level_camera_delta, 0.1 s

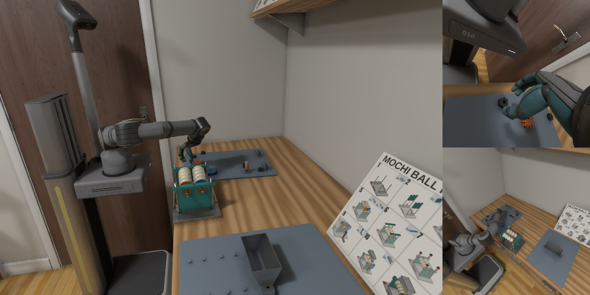R -188 505 1127, 0 100 0, -75 0 66, 35, tips 13 16 104, 20 63 105, 6 63 105. Base. Camera 1391, -2 37 93, 100 5 0

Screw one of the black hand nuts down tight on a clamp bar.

R497514507500495500501t500500500i500500500m500500500 B500500500
